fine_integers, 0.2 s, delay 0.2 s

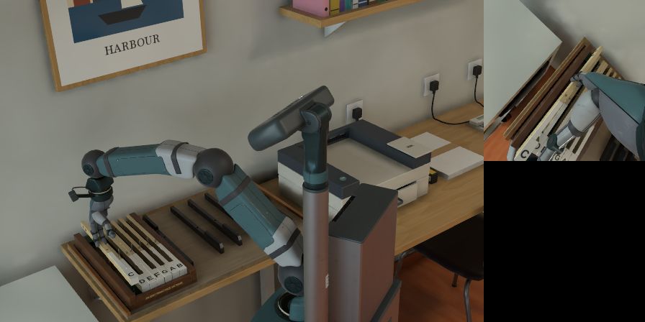R 610 87 137, -53 29 -80, 70 -39 -60, 96, tips 15 -36 106, 23 130 107, 2 130 108. Base. Camera -565 1290 1233, 46 -76 -47, -87 -49 -5
60963,8703,13685,-21979,-12922,4356,9600,1489,-3611,10595,2290,12996,10708,248,13027,10810,0,0,0

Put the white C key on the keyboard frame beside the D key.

60986,8556,13047,-22000,-13121,4166,9600,1485,-3598,10601,-159,12495,10457,2649,12626,10710,0,0,2
